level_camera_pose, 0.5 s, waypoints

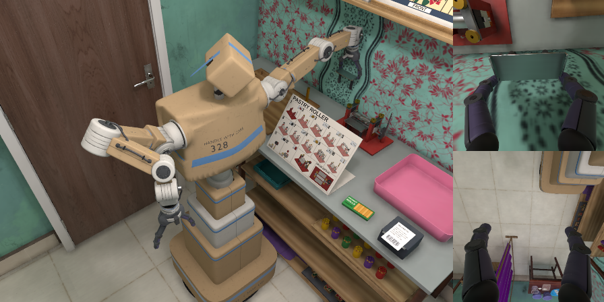R -196 1116 748, 0 100 0, 80 0 60, 126, tips 0 -74 146, 0 74 147. L 634 1096 1732, 14 98 11, -59 0 80, 105, tips 0 62 147, 0 -59 147. Base. Camera 1345, -1 69 72, 100 2 0
R451779437500600500580500560126t500500500i500500500 L658774683514598511441500580105t500500500i500500500 B500500500

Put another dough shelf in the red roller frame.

L658774683514598511441500580090t500457497i500561487 B602499498
